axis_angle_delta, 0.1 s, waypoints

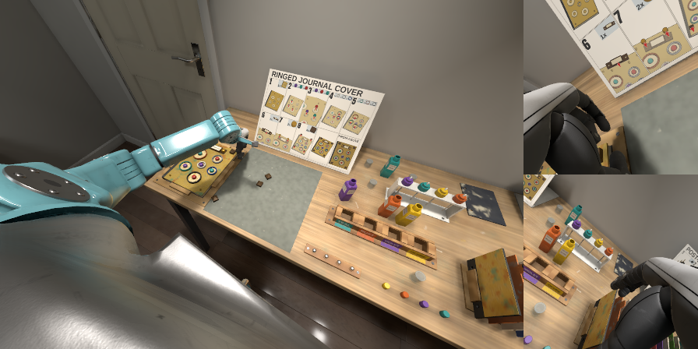R 400 -304 230, 0 0 -100, 100 0 0, 96, tips 15 -12 123, 21 106 124, 4 106 125. L 530 407 63, 0 -1 -100, -91 -42 0, 18, tips 17 -24 107, 17 -70 108, 6 -44 74. Base. Head 34 51. Camera 117 43 599, 52 35 -78, 56 -83 0

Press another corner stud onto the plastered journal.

right position: 0.0 0.0 0.0; rotation: 0.26 -0.93 0.27 0.1
left position: -0.3 -6.4 -0.2; rotation: 0.00 0.00 1.00 21.6; gripper: 1.7; thumb: 0.0 0.0 0.0; index: 0.0 0.0 0.0; middle: 0.1 0.0 0.0
base: 0.0 0.0 0.0
head: -0.6 0.0
